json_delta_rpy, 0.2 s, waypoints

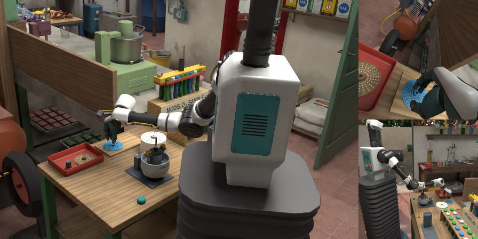R 479 -568 62, -1 3 -100, 63 -78 -3, 24, tips 15 27 124, 24 67 126, 6 66 125, -10 40 66, -21 39 60. Base. Camera 119 881 881, 4 -90 -43, -100 -8 6

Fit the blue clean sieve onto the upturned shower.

{"arm": {"position": {"x": 3.2, "y": -27.5, "z": -17.8}, "rotation": {"roll": -0.7, "pitch": 0.2, "yaw": -2.8}, "thumb": {"thumb_x": 0.2, "thumb_y": -0.6, "thumb_z": -0.3}, "index": {"index_x": 0.0, "index_y": 0.4, "index_z": -0.5}, "middle": {"middle_x": 0.0, "middle_y": 0.3, "middle_z": 0.0}, "ring": {"ring_x": 0.0, "ring_y": 0.0, "ring_z": 0.1}, "little": {"little_x": -0.1, "little_y": 0.0, "little_z": -0.3}}}
